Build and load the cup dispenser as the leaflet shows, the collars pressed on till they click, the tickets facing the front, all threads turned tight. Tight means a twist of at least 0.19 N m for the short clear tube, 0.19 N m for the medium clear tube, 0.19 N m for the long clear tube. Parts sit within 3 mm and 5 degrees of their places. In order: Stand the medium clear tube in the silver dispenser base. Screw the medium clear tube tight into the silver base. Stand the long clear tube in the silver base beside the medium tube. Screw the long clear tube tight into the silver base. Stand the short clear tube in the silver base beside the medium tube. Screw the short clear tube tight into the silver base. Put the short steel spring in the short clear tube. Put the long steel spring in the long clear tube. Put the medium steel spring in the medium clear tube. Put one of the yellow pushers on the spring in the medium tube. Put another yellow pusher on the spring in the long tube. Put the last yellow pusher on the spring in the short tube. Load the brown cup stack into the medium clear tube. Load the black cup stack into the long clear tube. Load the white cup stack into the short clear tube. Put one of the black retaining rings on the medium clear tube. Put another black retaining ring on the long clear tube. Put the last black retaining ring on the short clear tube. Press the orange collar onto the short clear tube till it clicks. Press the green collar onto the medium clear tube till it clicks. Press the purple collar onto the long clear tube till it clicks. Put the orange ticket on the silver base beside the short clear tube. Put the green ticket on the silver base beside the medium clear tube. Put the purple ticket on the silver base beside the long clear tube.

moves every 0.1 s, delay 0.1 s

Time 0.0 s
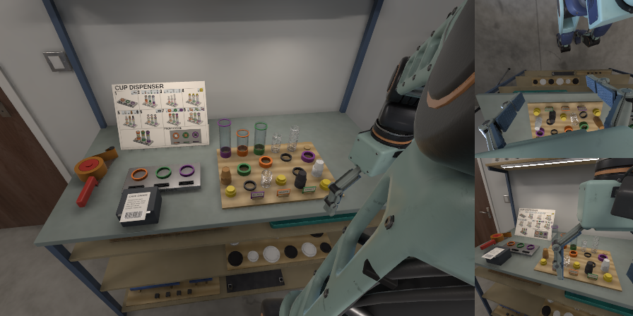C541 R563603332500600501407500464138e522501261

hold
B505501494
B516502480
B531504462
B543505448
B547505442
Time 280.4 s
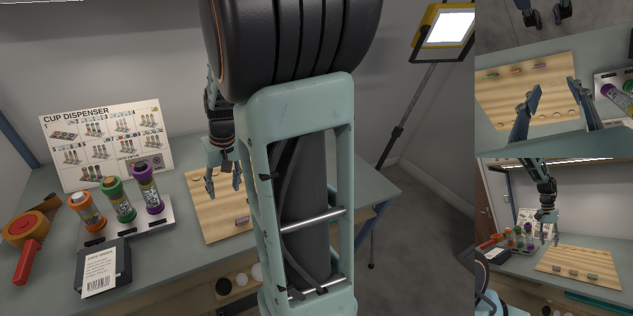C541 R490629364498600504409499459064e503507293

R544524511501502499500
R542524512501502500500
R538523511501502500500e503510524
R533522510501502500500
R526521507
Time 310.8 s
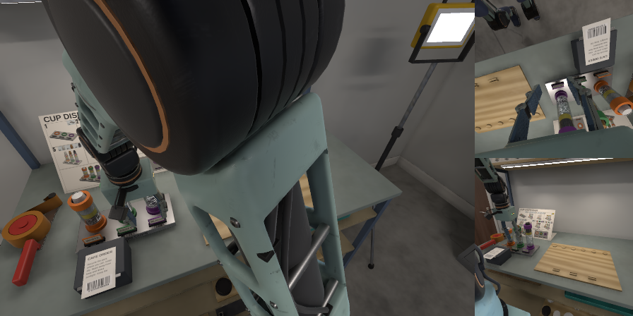C541 R436624337494599515406499465064e492506275

hold
hold
hold
hold
hold
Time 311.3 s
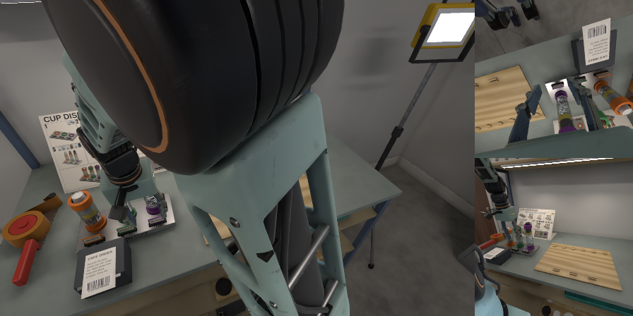C541 R436624337494599515406499465064e492506275

done
